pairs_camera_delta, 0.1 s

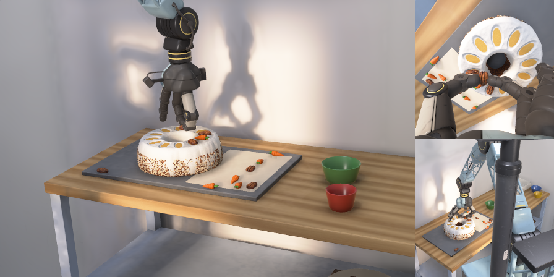R -59 -30 1830, 6 94 32, -33 -29 90, 12, tips 0 -20 158, 30 111 167, 0 15 160, -30 111 168. Base. Camera 669, -6 -95 -32

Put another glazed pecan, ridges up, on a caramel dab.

position x=-51 y=-3 z=+19 rotation rx=+0.4 ry=+8.7 rz=+3.1 grip=-12 thumb thumb_x=+0 thumb_y=+1 thumb_z=-1 index index_x=+0 index_y=+0 index_z=+0 middle middle_x=+0 middle_y=-2 middle_z=-1 ring ring_x=+0 ring_y=+0 ring_z=+0 | base forward=+0 left=+0 turn_left=+0.0
